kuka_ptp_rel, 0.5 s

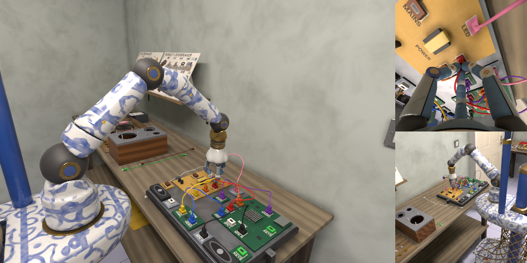R joints -4 43 -11 89 10 50 50, 578 -29 92, -1 2 -100, 48 -88 -2, 1, tips 0 -10 147, 9 5 148, -6 3 146. Torso joints 563. Base. Camera 17 -637 588, 57 75 -33, 80 -60 2

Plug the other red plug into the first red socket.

PTP_REL {A1 4.98, A2 -0.50, A3 7.28, A4 -0.53, A5 -7.03, A6 0.53, A7 -26.95}
GRIP(0.0)
SET_index({index_x 1.0, index_y -0.5, index_z 0.4})
